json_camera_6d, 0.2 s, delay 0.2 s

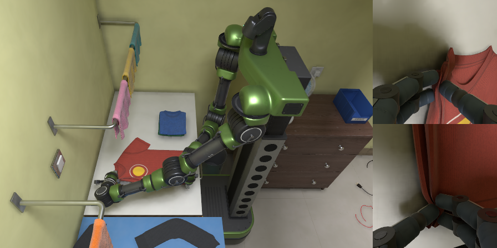R 1 318 1435, -10 44 89, -1 -90 45, 0, tips 0 -4 145, 12 9 146, -12 9 147. L -379 309 1412, -5 22 98, 1 -98 22, 1, tips 0 13 145, 12 -4 147, -12 -5 146. Base. Camera 2075, 5 -68 -73
{"right": {"position": [0.001, 0.318, 1.435], "rotation": [-0.995, -0.038, -0.097, -0.009, -0.895, 0.445], "gripper": 0.000, "thumb": [0.000, -0.004, 0.145], "index": [0.012, 0.009, 0.146], "middle": [-0.012, 0.009, 0.147]}, "left": {"position": [-0.379, 0.309, 1.412], "rotation": [-0.999, -0.017, -0.043, 0.007, -0.976, 0.218], "gripper": 0.001, "thumb": [0.000, 0.013, 0.145], "index": [0.012, -0.004, 0.147], "middle": [-0.012, -0.005, 0.146]}, "base": [0.000, 0.000, 0.000]}

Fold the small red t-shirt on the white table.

{"right": {"position": [0.002, 0.318, 1.435], "rotation": [-0.995, -0.037, -0.096, -0.010, -0.895, 0.445], "gripper": 0.041, "thumb": [0.000, -0.031, 0.145], "index": [0.012, 0.029, 0.146], "middle": [-0.012, 0.029, 0.146]}, "left": {"position": [-0.379, 0.309, 1.412], "rotation": [-0.999, -0.017, -0.043, 0.007, -0.976, 0.217], "gripper": 0.040, "thumb": [0.000, 0.030, 0.145], "index": [0.012, -0.029, 0.146], "middle": [-0.012, -0.029, 0.146]}, "base": [0.000, 0.000, 0.000]}
